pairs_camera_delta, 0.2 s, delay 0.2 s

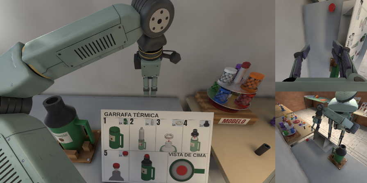R 46 -29 437, 7 52 85, -2 85 -52, 69. Base. Camera 573, 0 -81 -59

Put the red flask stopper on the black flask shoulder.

position x=+124 y=-5 z=+18 rotation rx=-5.5 ry=-12.2 rz=-30.7 | base forward=+0 left=+0 turn_left=+0.0
